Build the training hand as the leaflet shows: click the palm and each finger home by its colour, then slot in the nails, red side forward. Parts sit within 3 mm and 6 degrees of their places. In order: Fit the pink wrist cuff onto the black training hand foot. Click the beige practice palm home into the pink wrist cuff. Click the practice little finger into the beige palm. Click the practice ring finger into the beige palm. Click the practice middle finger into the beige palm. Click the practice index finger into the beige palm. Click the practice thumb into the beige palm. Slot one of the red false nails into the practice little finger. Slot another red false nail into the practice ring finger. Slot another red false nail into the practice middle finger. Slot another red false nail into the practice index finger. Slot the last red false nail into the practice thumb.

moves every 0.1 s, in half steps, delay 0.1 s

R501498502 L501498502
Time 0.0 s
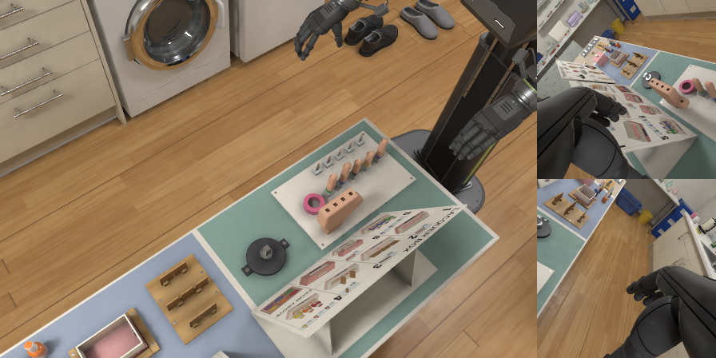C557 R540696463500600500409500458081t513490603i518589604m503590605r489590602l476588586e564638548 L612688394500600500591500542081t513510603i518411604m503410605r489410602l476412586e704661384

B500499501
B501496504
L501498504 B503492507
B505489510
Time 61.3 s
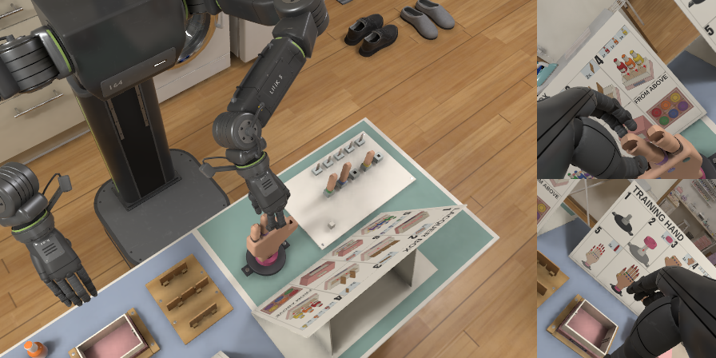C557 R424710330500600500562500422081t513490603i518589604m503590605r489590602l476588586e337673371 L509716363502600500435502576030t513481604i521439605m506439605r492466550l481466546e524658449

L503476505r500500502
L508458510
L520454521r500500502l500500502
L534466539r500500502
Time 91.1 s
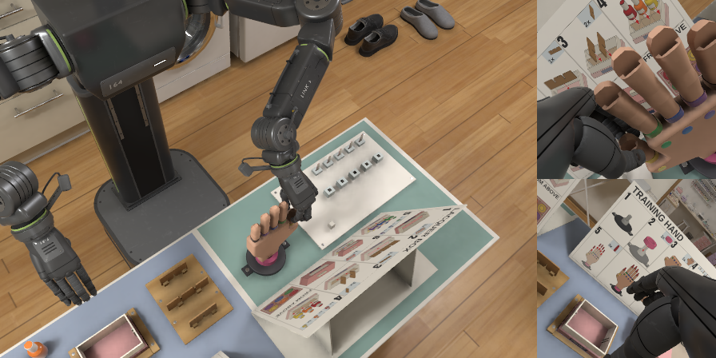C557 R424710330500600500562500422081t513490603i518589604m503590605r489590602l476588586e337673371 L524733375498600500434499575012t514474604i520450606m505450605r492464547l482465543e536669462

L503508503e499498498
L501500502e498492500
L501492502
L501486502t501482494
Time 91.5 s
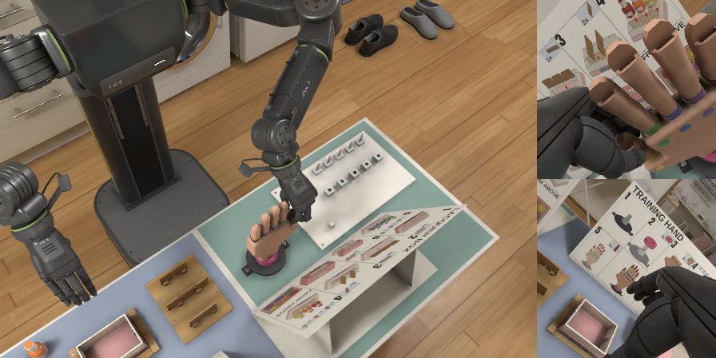C557 R424710330500600500562500422081t513490603i518589604m503590605r489590602l476588586e337673371 L524734375497600500434498575012t514474604i520450606m505450604r492464547l482465543e536669461

hold
L501488504
hold
hold
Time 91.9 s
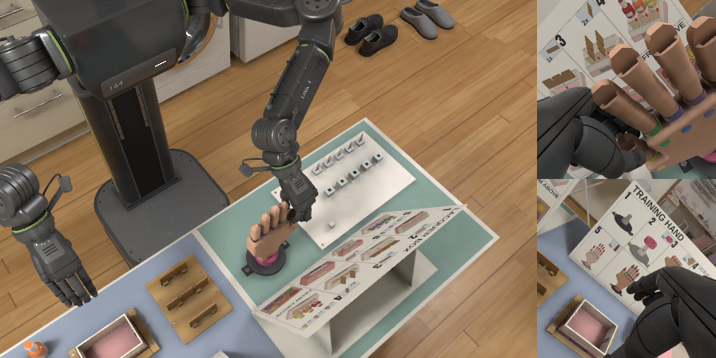C557 R424710330500600500562500422081t513490603i518589604m503590605r489590602l476588586e337674371 L524733375497600501434498575012t514475604i520450606m505450605r492464547l482465543e536669462

Lt500486496i498509497m500505498
Lt500495499i499503499m500502499
Lt500501500i500499500m500499500
Lt500501500i500499500m500499500
Lt500501500i500498500m500498500
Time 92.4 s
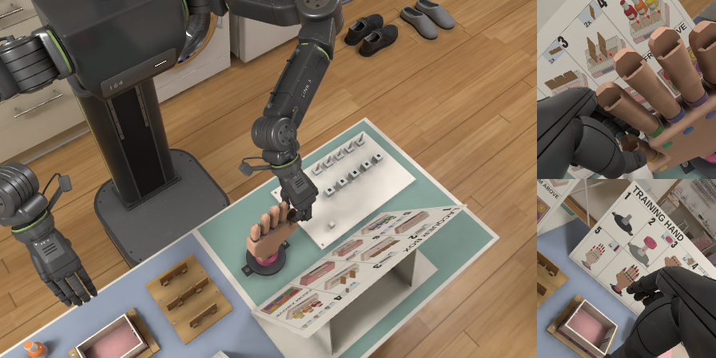C557 R424710330500600500562500422081t513490603i518589604m503590605r489590602l476588586e337674371 L524732375497600500434498575015t514476605i520448606m505449605r492464547l482465543e536668462

Lt500502500i500498500m500498500
Lt500505499i500494499m500494499r500501501l500500501
Lt500508500i500490500m500491500l500501503
Lt499505500i500492499r500502505
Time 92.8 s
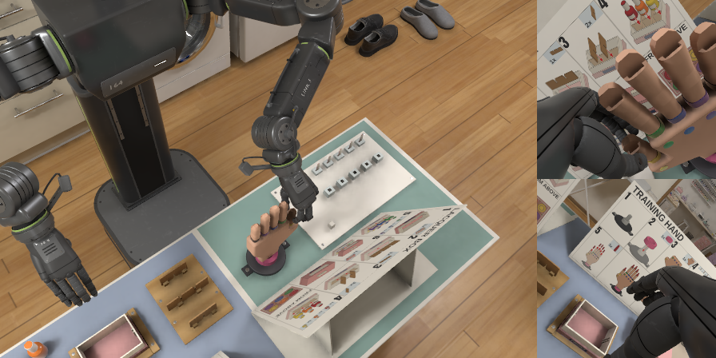C557 R424710330500600500562500422081t513490603i518589604m503590605r489590602l476588586e337674371 L524732375497600500434498575023t514480604i520444606m505444605r492464547l482465544e536668462

Lr500501503l501502503
L500498502r500501506l501501503
Ll501501502
L501494502
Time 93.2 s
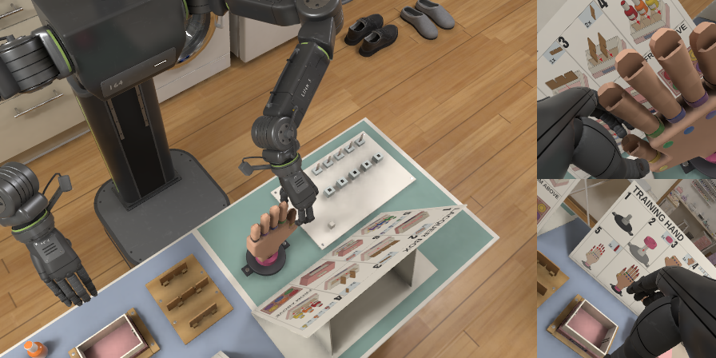C557 R424710330500600500562500422081t513490603i518589604m503590605r489590602l476588586e337674371 L524732375497600500434498575033t513484605i520438605m505439605r492466553l482467548e536668462

L503478505r500500502l500500501
L504458507l500500501
L504448507i500501500l500500501
L504450507l500500501
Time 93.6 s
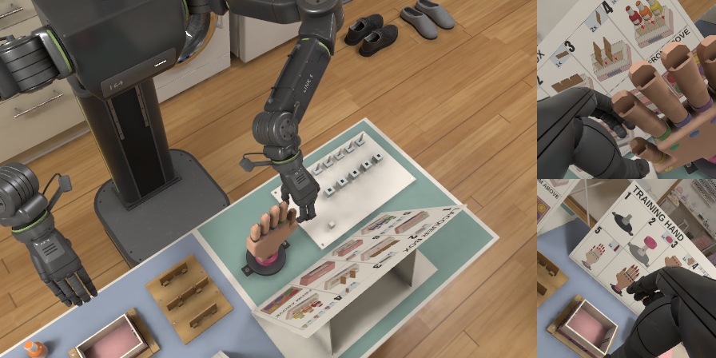C557 R424710330500600500562500422081t513490603i518589604m503590605r489590602l476588586e337674371 L525728375497600500434498575033t513484605i520438605m505438605r492466555l482468549e536667463

L503466507
L501482504
hold
hold
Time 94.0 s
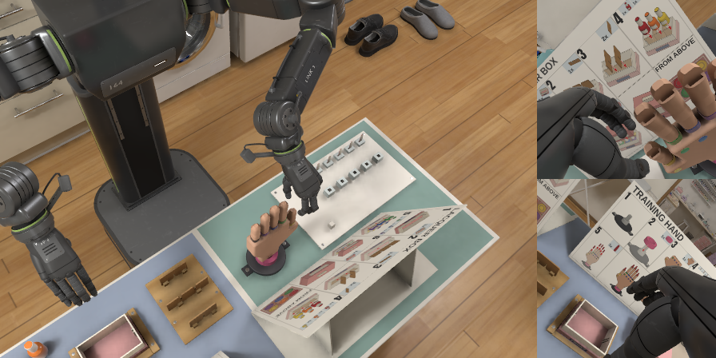C557 R424710330500600500562500422081t513490603i518589604m503590605r489590602l476588586e337674371 L525723376497600500434498575032t513484605i520439605m505438605r492466556l482468550e536664464

hold
Li500498501
Lt500506501i499491502m500508495
Lt500516501i496482501m499521481
Lt500523499i496477498m500522468
Lt500521498i495482497m501515466
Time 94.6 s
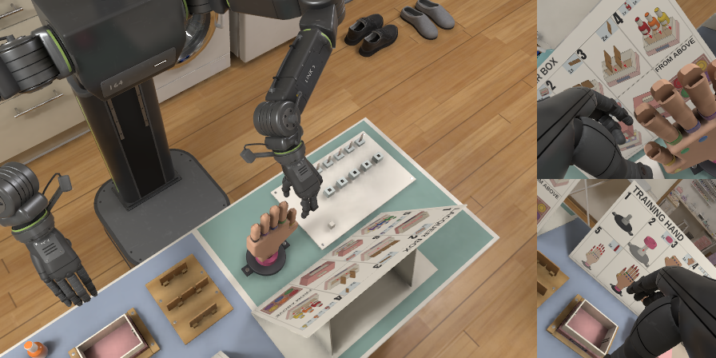C557 R424710330500600500562500422081t513490603i518589604m503590605r489590602l476588586e337674371 L525723376497600500434498575041t513494606i518425607m503454593r492466556l482468550e536664464

Li496490497m501506479
Lm500501490
Lm500500495
hold
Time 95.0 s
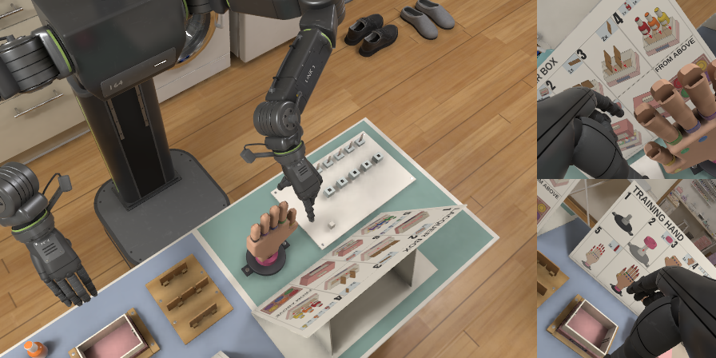C557 R424710330500600500562500422081t513490603i518589604m503590605r489590602l476588586e337674371 L525723375497600500434498575060t513510603i513412604m505463565r492466556l482468550e536664464

hold
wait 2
L510508527t500493501i499508502
L520518554499502498500t500487501i499515502e520502546
L533530586t500485501i500517501e530508575
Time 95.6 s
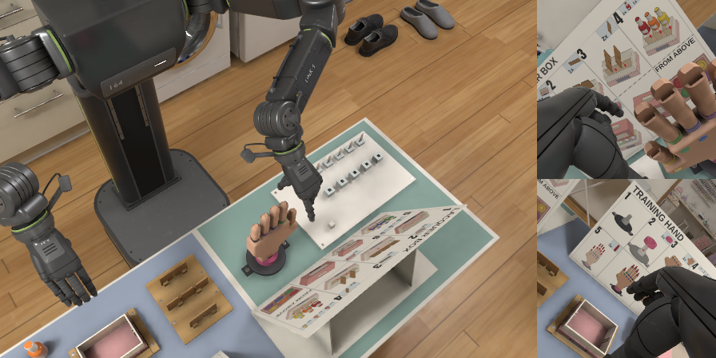C557 R424710330500600500562500422081t513490603i518589604m503590605r489590602l476588586e337674371 L526723376498600500434498575058t513509604i513413604m505463562r492466556l482468550e536664465

L541536606500504498500t500487500i500513500e533514596
L545540617t500488500i500511500e532522610
L544542619500504500500t500486500i500513500e526528617
L544544619500504500500t500488500i500512500e519530623
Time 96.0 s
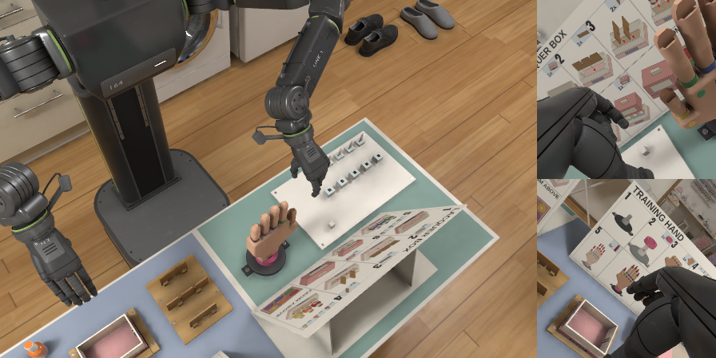C557 R424710330500600500562500422081t513490603i518589604m503590605r489590602l476588586e337674371 L532729393499600500435499576032t513492604i512432605m505463562r492466556l482468550e542666481

L544544619500504498500t500491500i500510500
L543542615t500492500i500505500
L539544608500504498500t500497500i500503500
L532552585t500496500
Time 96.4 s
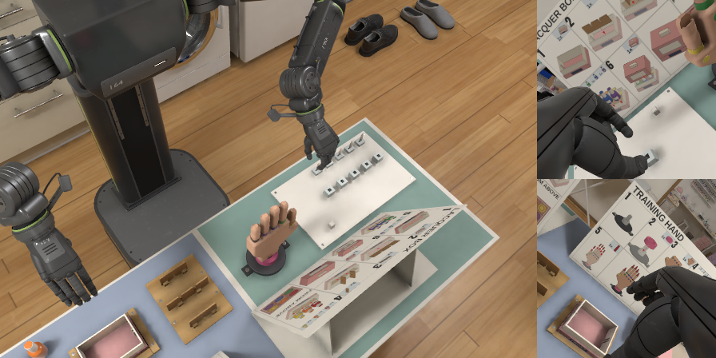C557 R424710330500600500562500422081t513490603i518589604m503590605r489590602l476588586e337674371 L540737413500600499437501578013t513479605i513444605m505463562r492466556l482468550e544672503

L522562563t500492497i501511497m500500499r500500499
L514572538t500499500i500501500m500500501r499500500
L510574521t500501500m500500501
L504566509
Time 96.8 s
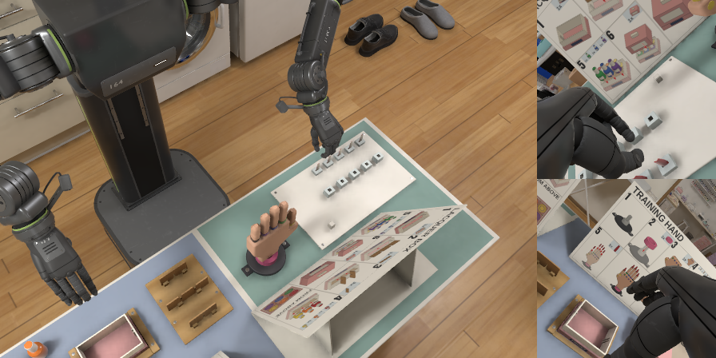C557 R424710330500600500562500422081t513490603i518589604m503590605r489590602l476588586e337673371 L545747426500600499438501579003t513473603i513451604m505463562r492466555l482468550e542679515

L501554506
L499544504
L500538502
L500524502
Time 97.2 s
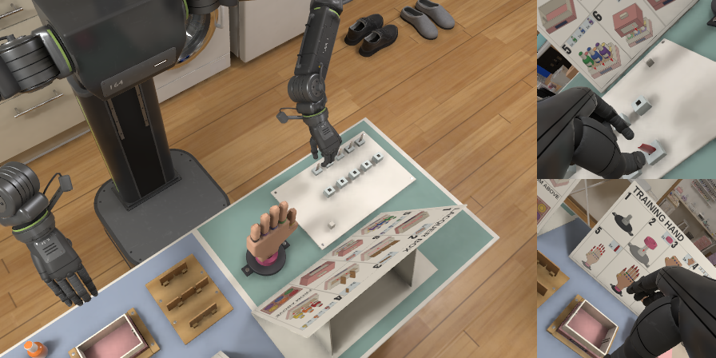C557 R424710330500600500562500422081t513490603i518589604m503590605r489590602l476588586e337673371 L545758427500600500438500579008t513476604i513447605m505463563r491466555l482467550e543682514

hold
L500502502
hold
hold
hold
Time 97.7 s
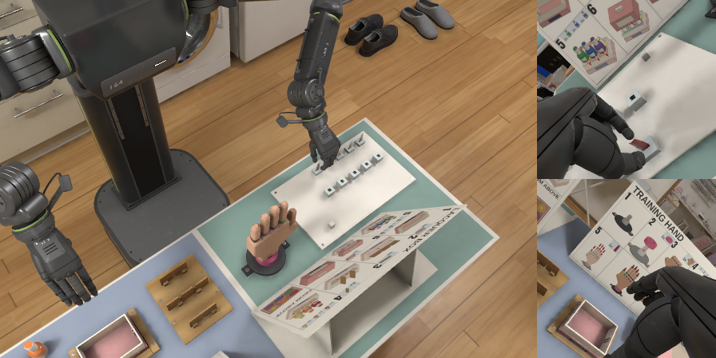C557 R424710330500600500562500422081t513490603i518589604m503590605r489590602l476588586e337673371 L546761427500600500438500579008t513476604i513446605m505463563r491466555l482467550e543684513

hold
L498498500
hold
hold
L498500501
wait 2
Lt500498500i500503500
Lt500496500i500505500
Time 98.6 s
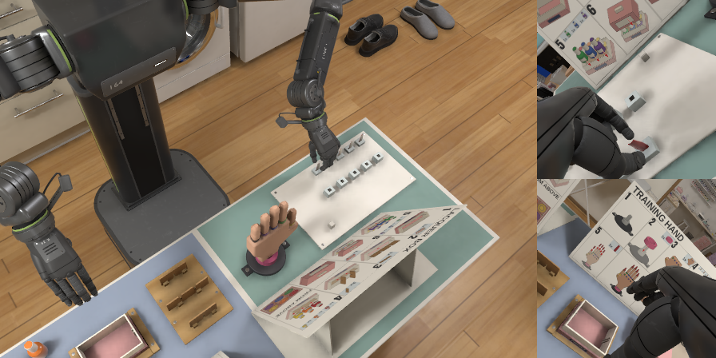C557 R424710330500600500562500422081t513490603i518589604m503590605r489590602l476588586e337673371 L545761427500600500438500579008t513476604i513447605m505463563r491466555l482467550e543684512

hold
Lt500496500i501505500
Lt500496500i501505500
Li501505500
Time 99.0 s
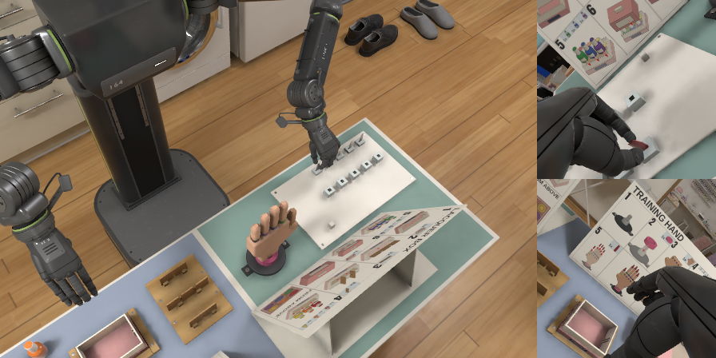C557 R424710330500600500562500422081t513490603i518589604m503590605r489590602l476588586e337673371 L545761427500600500438500579001t513471604i514452606m505463563r491466555l482467550e543684512

Lt500496500i501505499
Lt500496500i500504499
Lt500499500i500501500
Lt500497499i500505499m500500498r500500499l500500499
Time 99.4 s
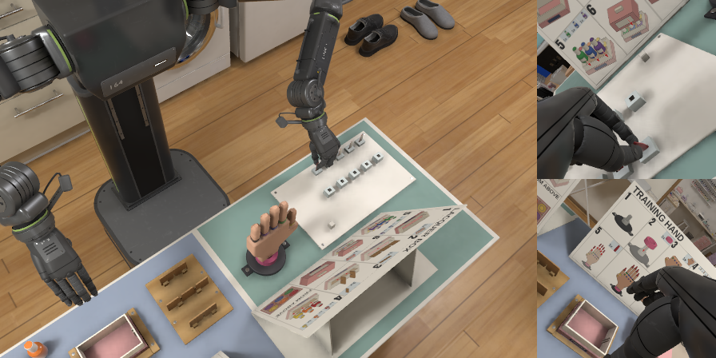C557 R424710330500600500562500422081t513490603i518589604m503590605r489590602l476588586e337673371 L545761427500600500438500579000t513468605i514456606m505463563r491466555l482467550e543684512

L500496502m500500497r500500498l500499498
L500486502t500495499i501507498l501500498
L498470500m500500497r500500498l501500498
L495446497i501505498r500500498l500499498
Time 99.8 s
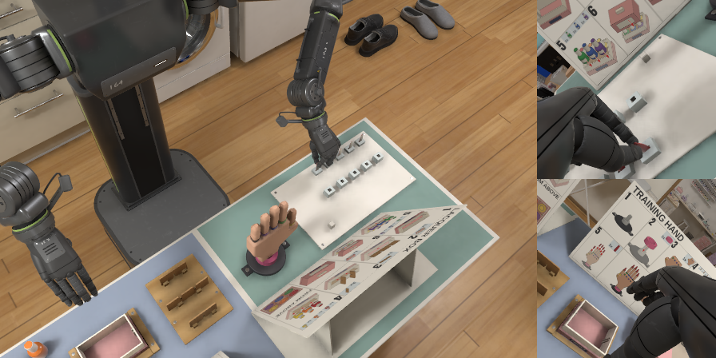C557 R424710330500600500562500422081t513490603i518589604m503590605r489590602l476588586e337673371 L545760427500600500438500579000t513469605i514457605m505463560r491466554l482467548e543683513

L488424489m500500498
L476408472499498498500
L460402452497498497500t501494498i500502499r500499499
L446404434495496495500
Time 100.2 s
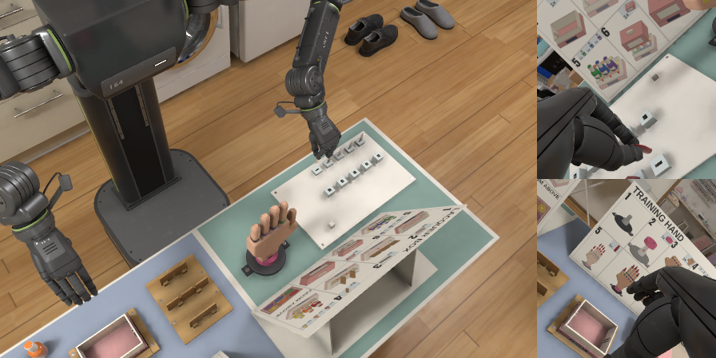C557 R424710330500600500562500422081t513490603i518589604m503590605r489590602l476588586e337673371 L543747423501600499438502578000t512470605i514459605m505463558r491466552l482466546e543680514

L435410425495496495500e510458420
L432414421493496494500e505456407
L432416421493498496500e496452401
L433416419493498496500e490446401
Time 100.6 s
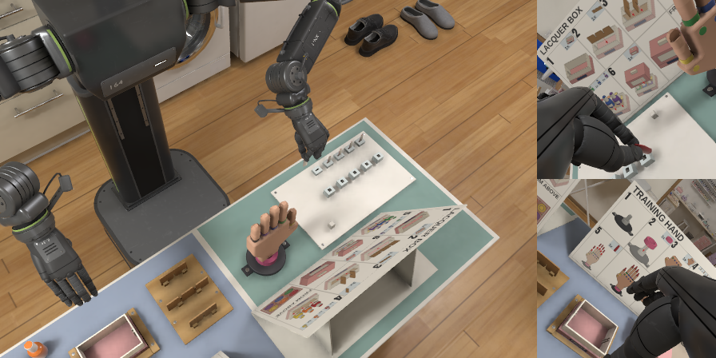C557 R424710330500600500562500422081t513490603i518589604m503590605r489590602l476588586e337673371 L532731410504600496436506577000t512470605i514459605m505463558r491465551l482466546e544673501

L433416419493498496500e477428396
L431418418491496494500e461406394
L431420418491496494500e446396397
L427432415493496494500e436410397
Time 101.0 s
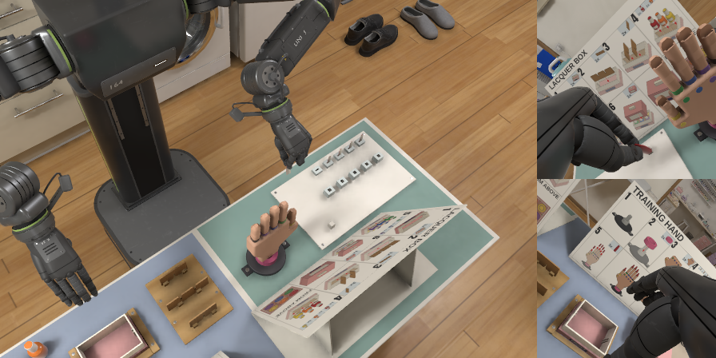C557 R424710330500600500562500422081t513490603i518589604m503590605r489590602l476588586e337673371 L520716395507599491435511575000t512470605i514459605m505463558r491465551l482466546e541661483

L424444413e425422396
L419464407e422448394
L420478403e426474395
L440494404e438502405
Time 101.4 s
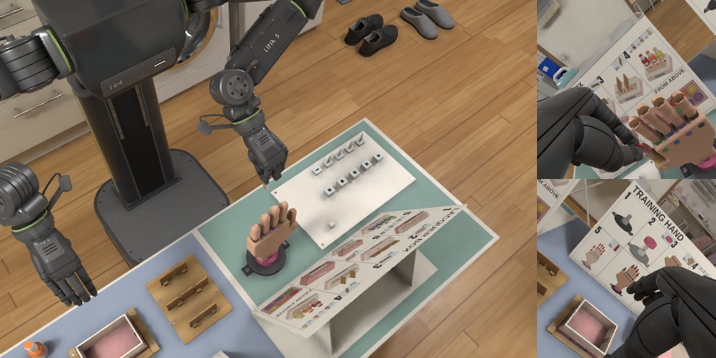C557 R424710330500600500562500422081t513490603i518589604m503590605r489590602l476588586e337674371 L505707376509599490434514574000t512470605i514459605m505463558r491465551l482466546e525646460

L467502410e453518421
L493514433e471526446
L510520457e485524466
L513518480e496518483
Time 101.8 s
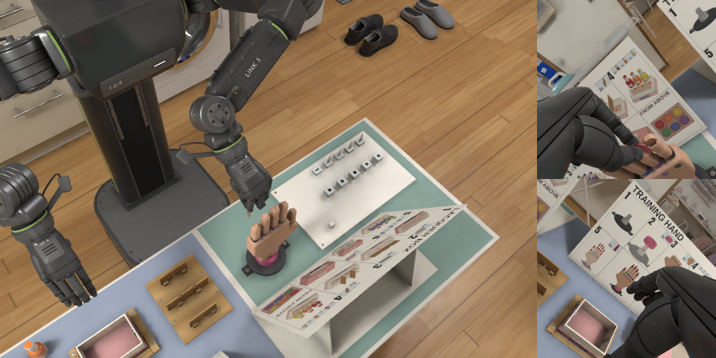C557 R424710330500600500562500422081t513490603i518589604m503590605r489590602l476588586e337673371 L501708363509599490434513574000t512470605i514459605m505463558r491465551l482466546e519647450

hold
hold
hold
L501500502
hold
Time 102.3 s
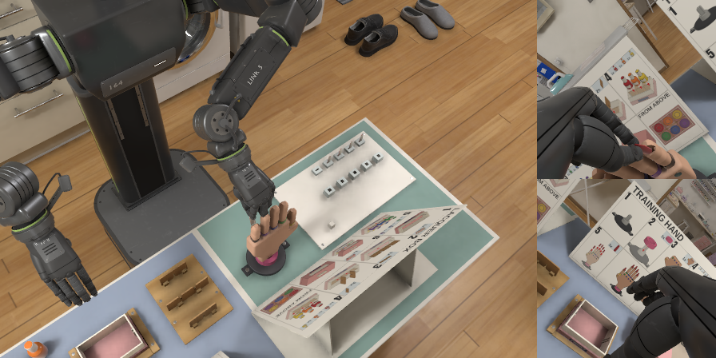C557 R424710330500600500562500422081t513490603i518589604m503590605r489590602l476588586e337673371 L502710361509599489434514574000t512470605i514459605m505463558r491465551l482466546e519649448

L504500501502500500500
L504498501503500503500
L504498499507500506500
L505498497507500506500
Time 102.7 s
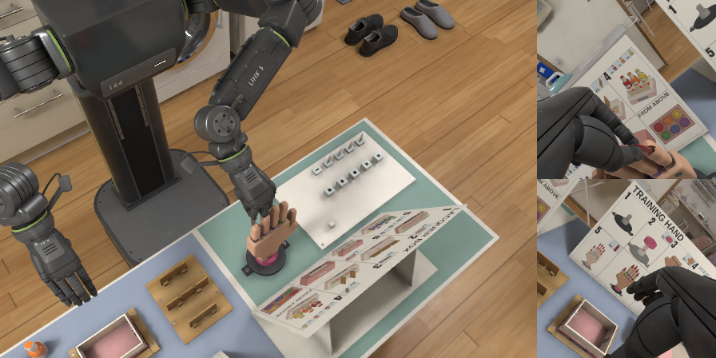C557 R424710330500600500562500422081t513490603i518589604m503590605r489590602l476588586e337673371 L503710361508599491434512574000t512470605i514459605m505463558r491465551l482466546e519650448

L505500497507500506500
L505500497507498506500
L504500499507498506500
L504500499507500504500
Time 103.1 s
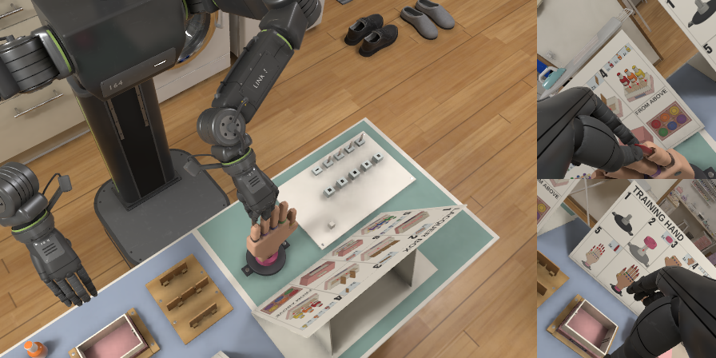C557 R424710330500600500562500422081t513490603i518589604m503590605r489590602l476588586e337673371 L504710360505600496433506574000t512470605i514459605m505463558r491465551l482466546e519651447

L504502501
L504506501
L502508500501500502500
L502508500
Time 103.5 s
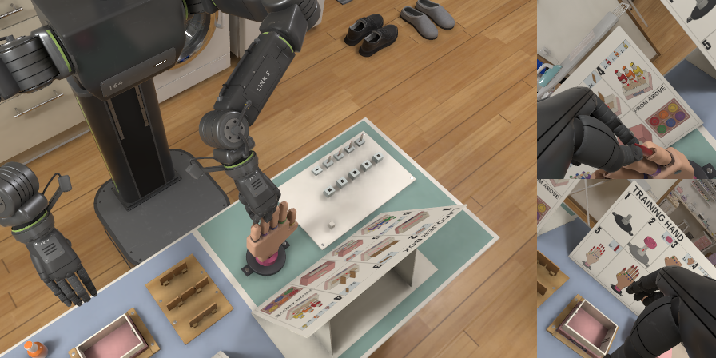C557 R424710330500600500562500422081t513490603i518589604m503590605r489590602l476588586e337673371 L504711359503600498433503575000t512470605i514459605m505463558r491465551l482466546e519652446

L502508500503500503500
L502508500507500506500
L502508500507500506500
L502508500507500506500
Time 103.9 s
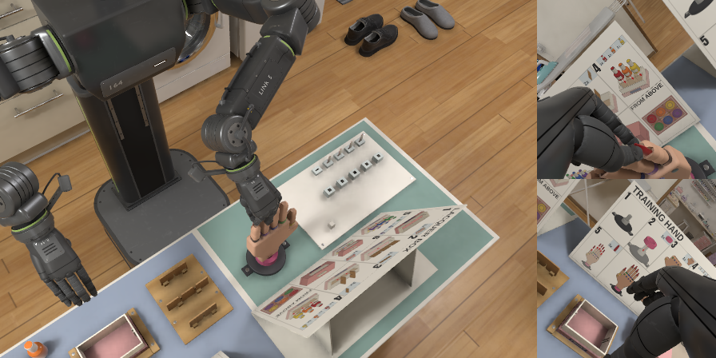C557 R424710330500600500562500422081t513490603i518589604m503590605r489590602l476588586e337673371 L504713359501600501433499575000t513470605i514459605m505463558r491465551l482466546e519653445

hold
hold
hold
Lt501495499i500501500
Lt500498500i500501500
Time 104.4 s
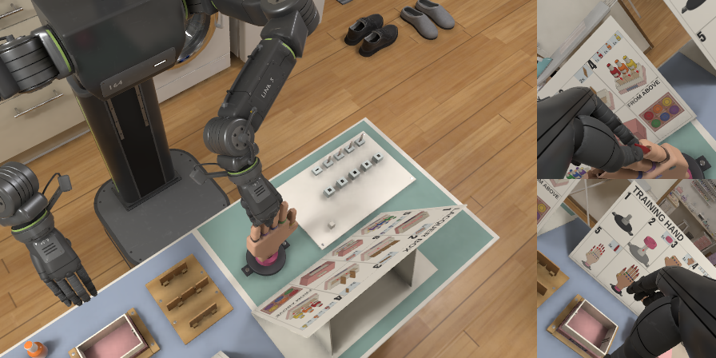C557 R424710330500600500562500422081t513490603i518589604m503590605r489590602l476588586e337673371 L504714359499600504433496574000t513470605i514459605m505463558r491465551l482466546e518654445

Lt500501500i500499500
Lt500501500
Lt500502500i500498501
Lt500502499i499496501
